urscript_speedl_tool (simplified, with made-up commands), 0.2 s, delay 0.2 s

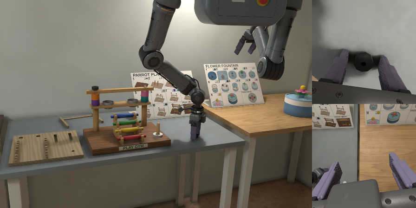R 490 180 1729, -26 87 43, 86 0 52, 94. L 225 600 1526, -1 100 1, 40 0 92, 58. Base. Camera 615, 1 28 96, 100 -3 0

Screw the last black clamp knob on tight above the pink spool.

right: speedl(in_tool([0.000, 0.000, 0.000, 0.00, 0.00, 0.00]), a=5)
right: rq_move(0)
left: speedl(in_tool([-0.001, -0.001, 0.002, 0.00, 0.00, 0.00]), a=5)
left: rq_move(203)
set_base([0.000, 0.000, 0.00])
